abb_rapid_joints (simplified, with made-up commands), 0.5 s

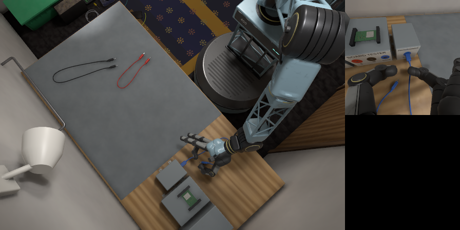R joints -30 45 4 115 69 -39 61, 742 260 88, 71 -21 -68, -27 -96 2, 24, tips 0 -24 158, 30 125 157, 0 22 161, -30 125 157. Torso joints 475. Camera 831 188 1207, -13 -14 -98, -74 67 0
MoveAbsJ [-29.8,45.1,4.1,115.0,68.7,-39.4,61.2], v10, fine, tool0;
g_MoveTo 23.5;
Set_thumb [0.0,-24.5,158.1];
Set_index [30.3,124.7,156.8];
Set_middle [0.0,22.3,160.6];
Set_ring [-30.3,124.6,157.0];
Set_torso [474.5];

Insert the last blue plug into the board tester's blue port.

MoveAbsJ [-37.2,49.9,7.2,103.4,100.0,-57.0,50.2], v150, fine, tool0;
g_MoveTo 23.8;
Set_thumb [0.0,-25.0,158.0];
Set_index [30.3,124.8,156.8];
Set_middle [0.0,22.6,160.5];
Set_ring [-30.3,124.5,157.1];
